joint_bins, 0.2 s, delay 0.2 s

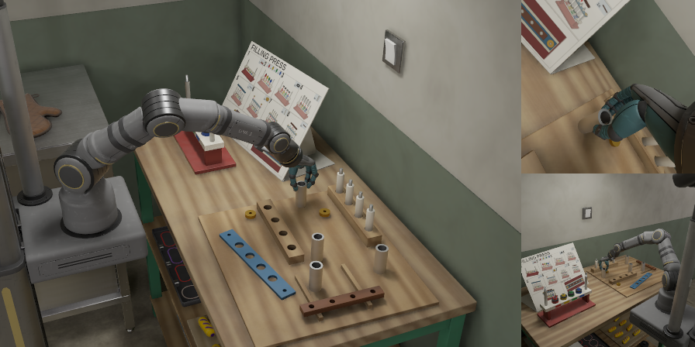R joints 37 48 40 86 -27 22 -9, 622 -24 75, 0 0 -100, 97 26 0, 24, tips 13 19 104, 18 57 105, 4 55 105. Torso joints 581. Base. Camera -32 -1404 1085, 30 79 -54, 93 -36 0

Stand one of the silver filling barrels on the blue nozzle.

114 114 124 133 129 131 144 30 128 129 128 128 127 128 128 127 128 128 128 128 128
